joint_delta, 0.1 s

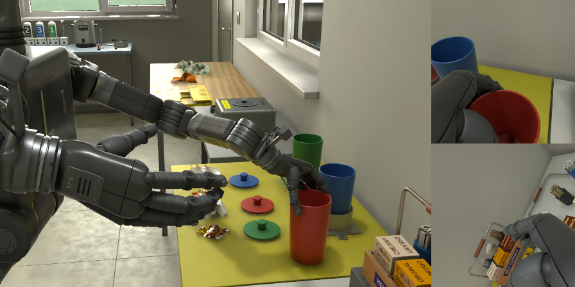R joints 1 54 56 115 -94 78 -90, 384 -469 460, 64 76 -8, 70 -63 -34, 96, tips 15 -12 123, 21 106 124, 4 106 125, -13 107 122, -28 104 102. L joints 62 13 -67 77 16 -75 113, 643 19 152, 37 -41 -83, -74 -67 0, 92, tips 16 8 124, 21 -100 125, 4 -99 126, -13 -96 122, -28 -94 107. Torso joints 343. Base. Camera 433 -979 662, -2 94 -34, 100 1 0

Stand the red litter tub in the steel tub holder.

L524504500514522479495486t500482504i499514501m500509500r500503500l500502501 B500500500
